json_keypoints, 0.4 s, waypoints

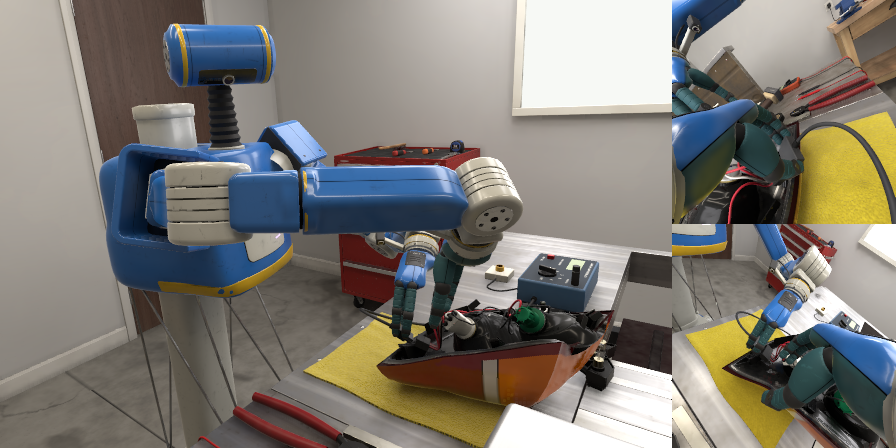R 560 -216 172, -24 -11 -96, -7 99 -10, 58, tips 15 10 124, 21 83 126, 4 83 125. L 480 -137 91, -9 -30 -95, -20 94 -28, 40, tips 16 -19 124, 21 -73 125, 4 -73 125. Base. Camera 672 -841 489, -38 88 -27, 92 38 -6
{"right": {"points": [588.4, -202.6, 287.3, 562.7, -254.9, 175.5, 557.2, -177.7, 167.7], "thumb": [15.3, 10.4, 124.1], "index": [20.9, 83.3, 125.8], "middle": [4.4, 83.2, 125.2]}, "left": {"points": [490.7, -101.3, 204.7, 473.7, -109.0, 82.5, 485.4, -165.2, 99.0], "thumb": [16.0, -18.7, 124.3], "index": [21.0, -73.5, 125.2], "middle": [3.9, -73.4, 125.3]}, "base": [0.0, 0.0, 0.000]}

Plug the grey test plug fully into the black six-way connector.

{"right": {"points": [588.5, -202.7, 287.3, 562.7, -255.1, 175.5, 557.2, -177.6, 167.7], "thumb": [15.5, 10.2, 124.1], "index": [20.9, 83.5, 125.8], "middle": [4.3, 82.8, 124.8]}, "left": {"points": [496.1, -99.5, 203.7, 482.3, -114.8, 83.3, 490.6, -157.1, 96.1], "thumb": [18.8, -50.5, 114.4], "index": [20.8, -53.3, 119.2], "middle": [4.2, -60.5, 121.3]}, "base": [0.0, -0.2, 0.000]}
